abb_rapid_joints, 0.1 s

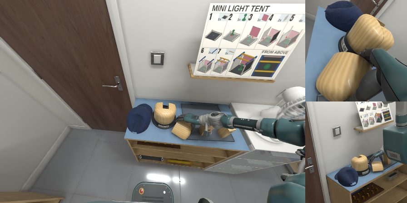R joints 83 60 -129 93 -12 18 82, 483 -206 55, 4 19 -98, 53 83 18, 96, tips 15 -16 121, 21 109 121, 4 106 126, -13 107 122, -28 103 103. Torso joints 838. Base. Camera 131 -2 707, 66 3 -75, 4 -100 0
MoveAbsJ [83.1,60.4,-128.7,92.8,-11.6,18.2,81.6], vmax, fine, tool0;
g_MoveTo 96.0;
Set_thumb [14.5,-16.1,120.6];
Set_index [20.7,109.4,121.0];
Set_middle [4.1,106.0,126.0];
Set_ring [-12.7,106.6,122.1];
Set_little [-28.0,103.0,103.0];
Set_torso [838.1];
Set_base [0.0,0.0,0.0];

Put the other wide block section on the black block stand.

MoveAbsJ [80.9,62.1,-127.0,96.0,-10.3,13.4,81.1], vmax, fine, tool0;
g_MoveTo 93.9;
Set_thumb [14.5,-4.7,122.9];
Set_index [20.8,105.6,122.1];
Set_middle [4.4,96.6,126.7];
Set_ring [-12.3,101.8,123.3];
Set_little [-28.2,104.6,102.7];
Set_base [0.0,0.1,0.0];
